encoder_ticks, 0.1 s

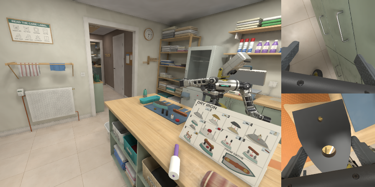R joints 93 54 -75 103 96 -106 106, 432 -256 1071, 0 -1 -100, -83 -56 1, 85. L joints 8 22 -13 100 -145 80 -150, 446 195 762, 29 -30 -91, 19 -91 36, 110. Torso joints 429. Base. Camera 1513 -686 1440, -94 -16 -29, -18 98 4
3106,2666,1190,3222,3135,837,3255,85,2139,2295,1899,3183,402,2963,346,110,429,0,0,2048

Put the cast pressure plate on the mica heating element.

3099,2617,1188,3220,3135,848,3365,67,2138,2295,1899,3185,402,2963,346,110,430,0,0,2048
